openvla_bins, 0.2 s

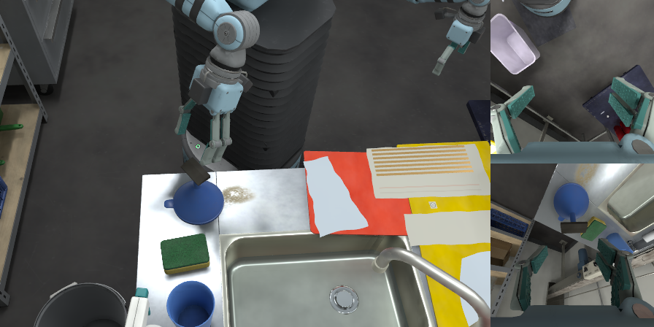R -94 -41 895, -35 77 53, 65 60 -46, 84. L 570 -288 1321, -4 57 82, 65 -61 46, 120. Camera 1714, 4 -57 -82

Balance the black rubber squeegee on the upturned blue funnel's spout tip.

129 115 120 128 128 128 179 128 128 128 128 128 128 255
